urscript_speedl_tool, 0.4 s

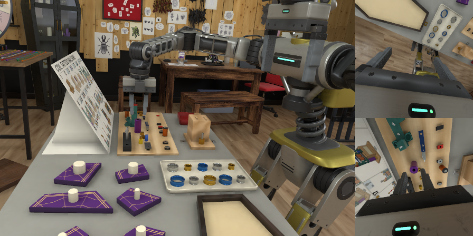R -118 294 982, 0 100 0, 98 0 18, 34. L 217 64 564, 0 100 0, -35 0 94, 110. Base. Camera 383, 2 30 95, 100 -7 0

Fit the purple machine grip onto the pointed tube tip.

speedl(in_tool([0.000, 0.000, 0.066, 0.00, 0.00, 0.00]), a=5) # right
rq_move(175) # right
speedl(in_tool([0.000, 0.000, 0.000, 0.00, 0.00, 0.00]), a=5) # left
rq_move(0) # left
set_base([0.000, 0.000, 0.000])
